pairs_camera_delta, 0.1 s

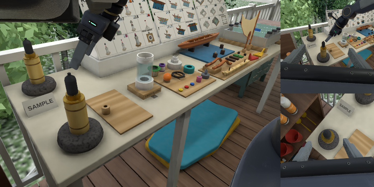R -144 -92 480, -52 70 49, 9 -52 85, 80. L -90 -65 125, -19 -27 94, 98 -5 18, 110. Camera 456, 2 -85 -53

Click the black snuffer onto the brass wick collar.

R: position x=+11 y=-17 z=-12 rotation rx=+0.0 ry=+0.0 rz=-0.1 | L: position x=+0 y=+0 z=+0 rotation rx=+0.0 ry=-0.1 rz=+0.0
